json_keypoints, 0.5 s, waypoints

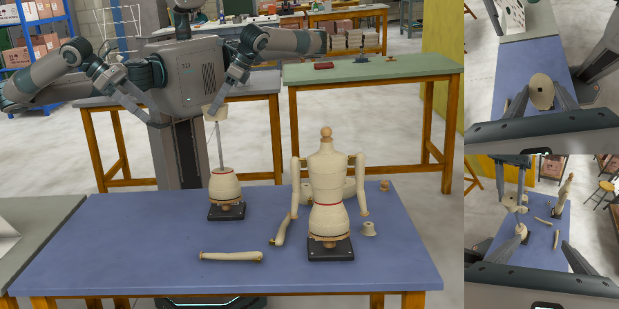R 452 -408 430, 43 51 -74, 77 -64 0, 108. L 457 -182 384, -41 -41 -81, -71 70 0, 62. Base. Camera 1615 -989 759, -75 56 -36, 62 77 -10
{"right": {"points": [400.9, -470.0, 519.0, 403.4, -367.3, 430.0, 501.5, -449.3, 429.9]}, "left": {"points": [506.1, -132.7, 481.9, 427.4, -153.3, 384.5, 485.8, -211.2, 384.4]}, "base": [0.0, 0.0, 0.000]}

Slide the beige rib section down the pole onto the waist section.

{"right": {"points": [400.9, -470.1, 518.9, 403.4, -367.3, 429.9, 501.6, -449.1, 430.0]}, "left": {"points": [507.0, -133.0, 361.5, 432.3, -157.7, 264.2, 482.7, -207.6, 264.1]}, "base": [0.1, 0.2, 0.000]}
